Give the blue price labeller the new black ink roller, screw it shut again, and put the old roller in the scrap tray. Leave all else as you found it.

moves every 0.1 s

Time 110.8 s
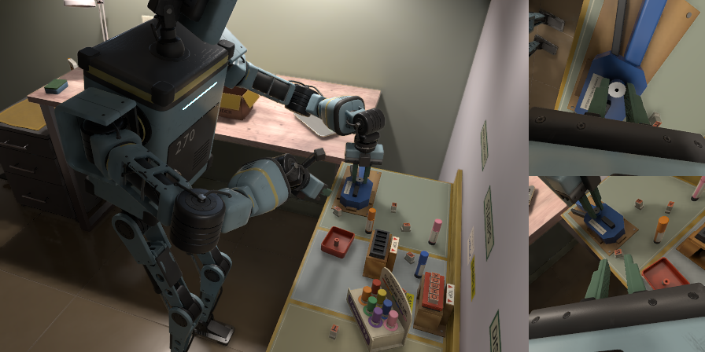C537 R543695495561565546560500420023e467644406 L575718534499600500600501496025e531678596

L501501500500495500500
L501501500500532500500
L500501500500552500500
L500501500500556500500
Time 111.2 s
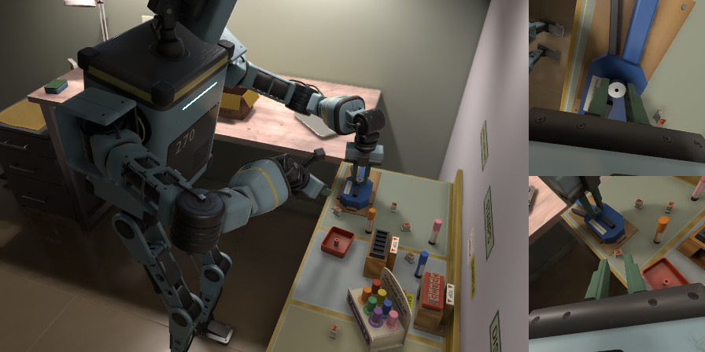C537 R542695495561565546560500420023e467644406 L575718534500600500595500468024e532676597

L500501500500556500500
L500501500500556500500
L500501500500555500500
L500501500501556500500
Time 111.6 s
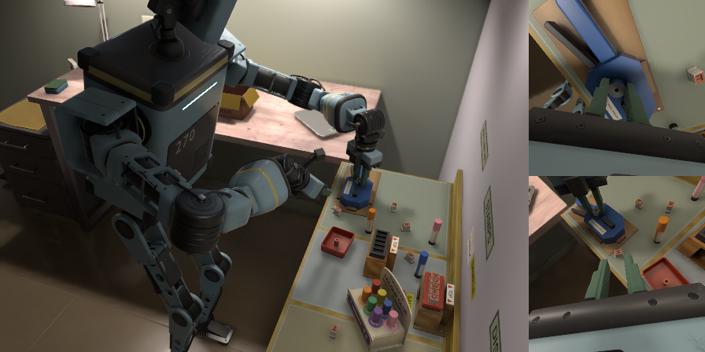C537 R542695495561565546560500420023e467644406 L575718534500600500541500409024e533671599

L500501500501556500500
L500501501500556500500
L500501501500556500500
L500501501501555499500
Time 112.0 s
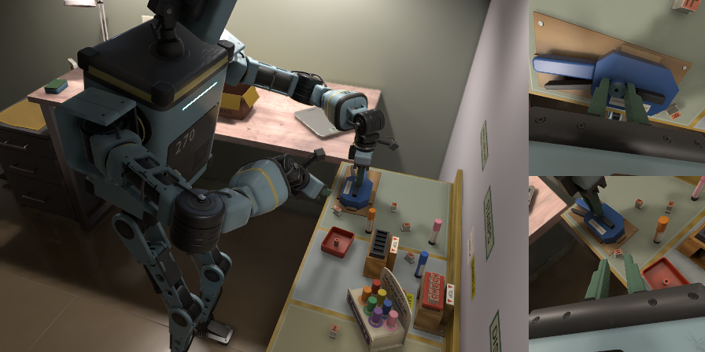C537 R542695495561565546560500420023e467644406 L575718534500600500461500408024e535668600

L500501501501556499500
L500501501501555500500
L500501501501555500500
L500501501501556499500
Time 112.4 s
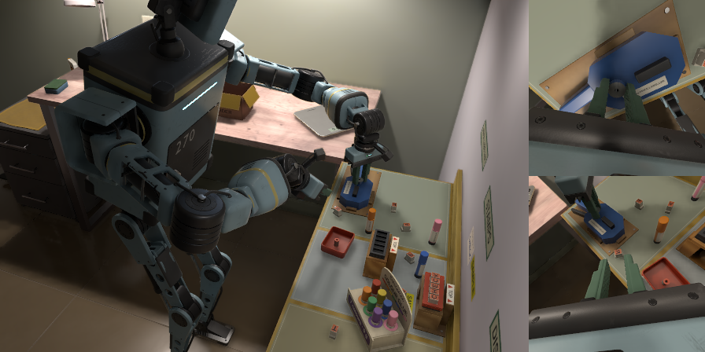C537 R542695495561565546560500420023e467644406 L575718534500600500406500466024e536665601

L500501501501556499500
L500502501501556499500
L500502501500556500500
L500501501500555500500
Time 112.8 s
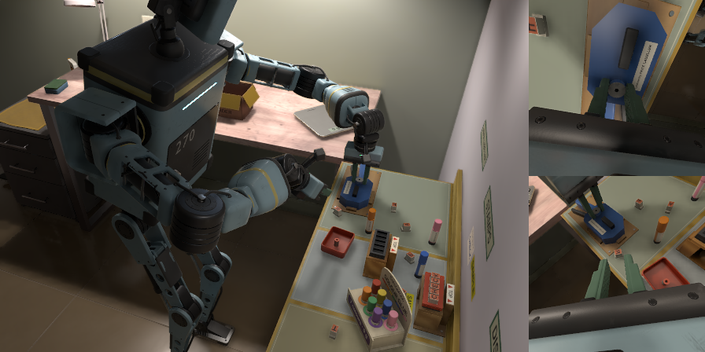C537 R542695495561565546560500420023e467644406 L575718534500600500411500546024e537662602

L500501501500555499500
L500501501500555499500
L501502501500556499500
L501502501500556499500
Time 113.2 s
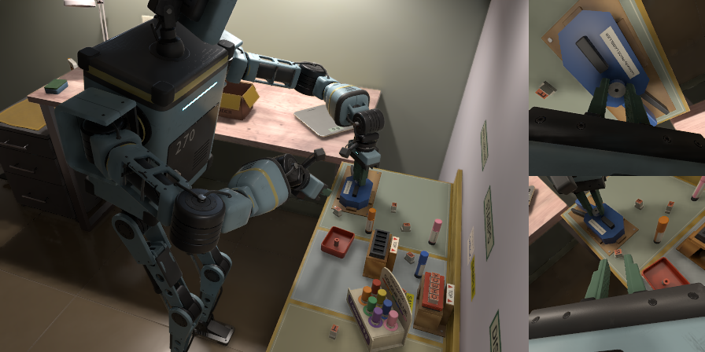C537 R542695495561565546560500420023e467644406 L575718534500600500463500593024e537659602

L501501501500556499500
L501501501500556499500
L500502501500556500500
L500502501501552499500
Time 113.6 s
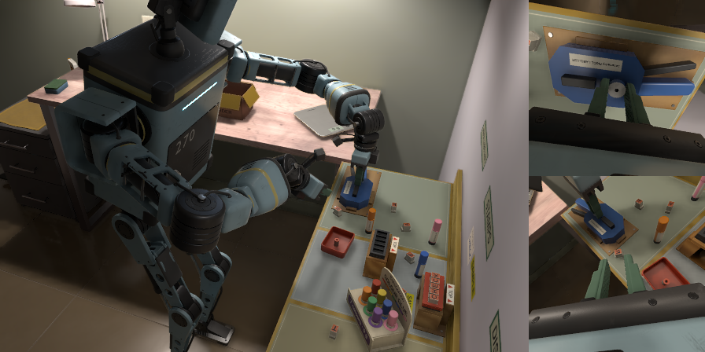C537 R542695495561565546560500420023e467644406 L575718534500600499552501585024e538657603

L500502501501533499500
L500501501500512500500
hold
hold
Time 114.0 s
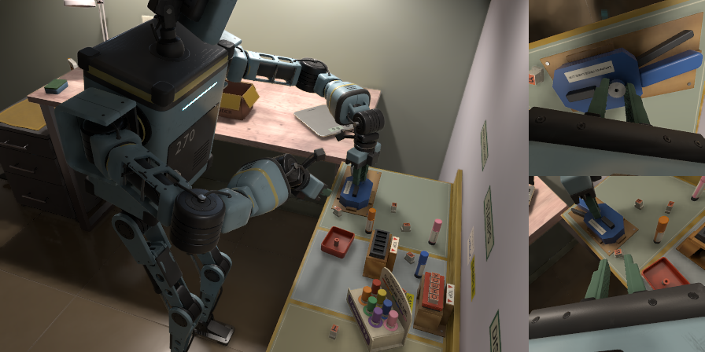C537 R542695495561565546560500420023e467644406 L575718534500600499575501566024e538657603

L500500500500500500500
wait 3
L500500500500500500510
L500500500500500500507
hold
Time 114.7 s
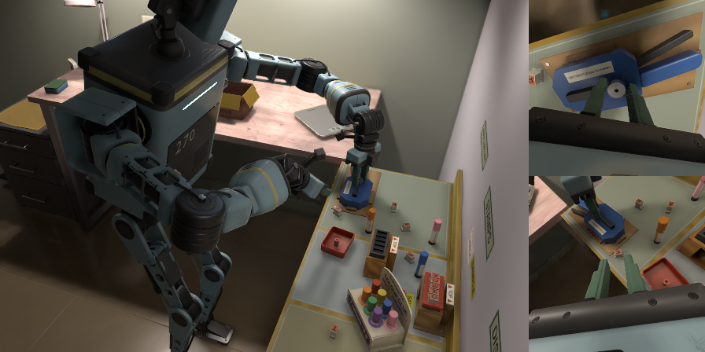C537 R543694495561565546560500420023e467644406 L575718534500600499575500566031e538657603

L500500500
L500500500500498500500
L500501500500482500500
L500501500500461500500
